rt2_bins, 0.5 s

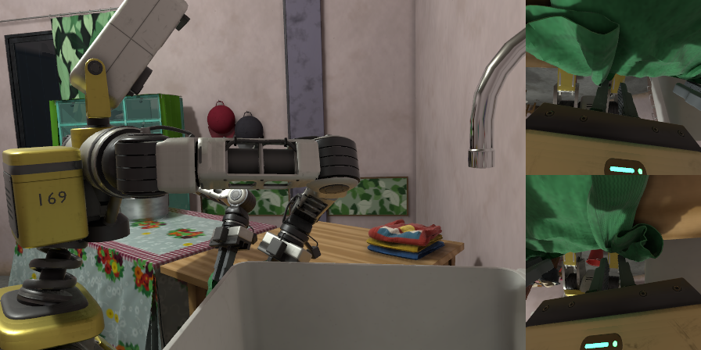R 325 -129 32, -59 7 -80, 17 -96 -21, 18. L 299 16 32, -52 -28 -81, 17 -96 22, 18. Base. Camera -187 -873 400, 57 81 -12, 81 -58 -5

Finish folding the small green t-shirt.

0 118 125 130 128 128 128 214 118 127 131 128 128 128 213 128 128 128
